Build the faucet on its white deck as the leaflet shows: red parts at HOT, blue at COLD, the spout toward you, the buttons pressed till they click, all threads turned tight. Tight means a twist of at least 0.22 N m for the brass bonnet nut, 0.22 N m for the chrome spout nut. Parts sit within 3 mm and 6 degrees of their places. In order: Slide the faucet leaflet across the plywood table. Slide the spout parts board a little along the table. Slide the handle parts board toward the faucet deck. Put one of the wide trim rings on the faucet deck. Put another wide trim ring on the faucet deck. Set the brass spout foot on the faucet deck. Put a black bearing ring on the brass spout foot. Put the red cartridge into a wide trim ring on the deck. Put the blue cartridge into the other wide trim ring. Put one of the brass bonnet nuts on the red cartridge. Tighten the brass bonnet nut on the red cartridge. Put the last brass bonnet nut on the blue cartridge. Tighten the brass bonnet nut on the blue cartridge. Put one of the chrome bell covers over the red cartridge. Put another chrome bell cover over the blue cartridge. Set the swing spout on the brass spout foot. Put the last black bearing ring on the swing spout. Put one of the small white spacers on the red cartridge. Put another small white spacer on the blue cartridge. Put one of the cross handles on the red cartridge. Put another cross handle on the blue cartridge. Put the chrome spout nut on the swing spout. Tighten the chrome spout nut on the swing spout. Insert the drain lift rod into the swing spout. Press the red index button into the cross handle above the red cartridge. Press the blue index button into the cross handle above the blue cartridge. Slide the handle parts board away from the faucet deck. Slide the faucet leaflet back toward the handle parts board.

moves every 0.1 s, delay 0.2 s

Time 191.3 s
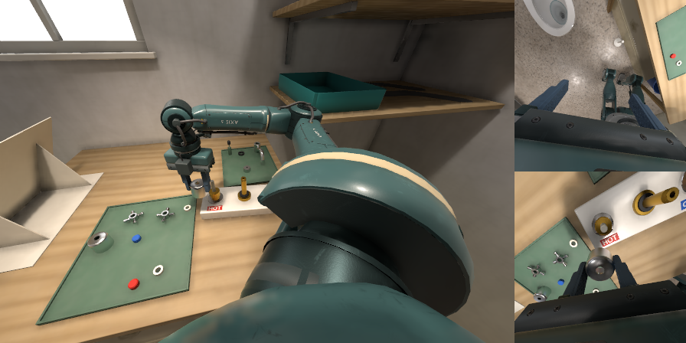C538 R460589348500600501600501490046e533546361 L408541204500600500549500587110e431498134 E439538

R506504513500495500500
hold
R500500500
hold
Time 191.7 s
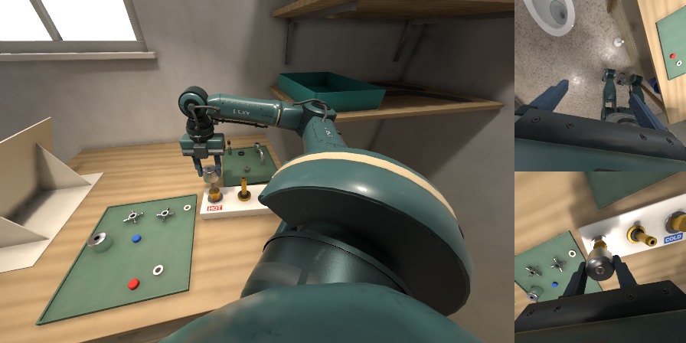C538 R465586358499600500600501505046e540545360 L408541204500600500549500587110e431498134 E439538

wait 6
R499500500
hold
hold
hold
R500510499501500500500
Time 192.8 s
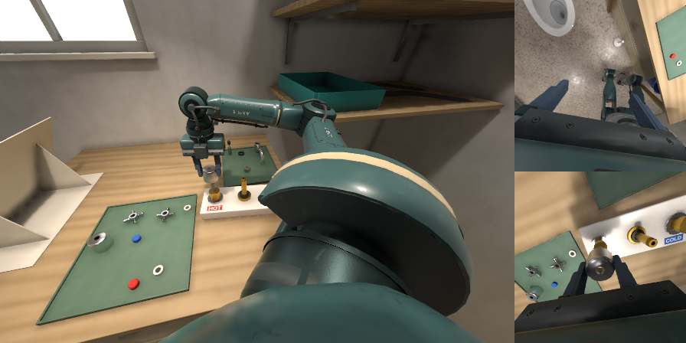C538 R465586358499600500600501505046e539545360 L408541204500600500549500587110e431498134 E439538

R500521499
R500525500
R500523500
R500517500
